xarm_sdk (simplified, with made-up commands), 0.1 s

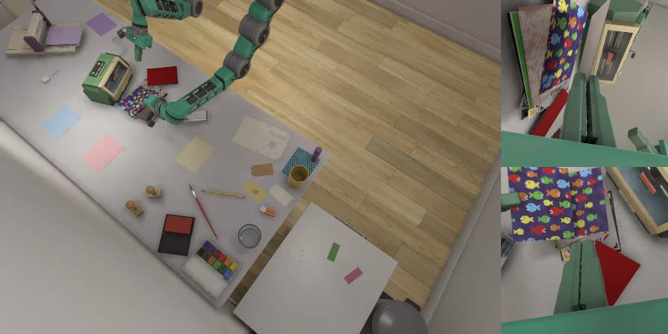R 547 -38 1032, 49 10 -86, 19 -98 0, 0. L 639 89 936, 23 -88 -41, 10 -40 91, 1. Base. Camera 790 1012 2072, -25 -28 -93, -75 66 0
right.set_servo_cartesian([547.3, -38.2, 1032.3, -179.9, -30.2, 11.1])
right.set_gripper_position(0)
left.set_servo_cartesian([639.2, 89.3, 935.9, 114.4, -0.1, 14.6])
left.set_gripper_position(11)
base.move(0.0, 0.0, 0.0)

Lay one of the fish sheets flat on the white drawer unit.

right.set_servo_cartesian([546.9, -38.0, 1032.0, -179.9, -30.2, 11.0])
left.set_servo_cartesian([611.7, 111.7, 978.9, 114.2, 0.3, 18.6])
left.set_gripper_position(2)
base.move(0.0, 0.1, 0.0)
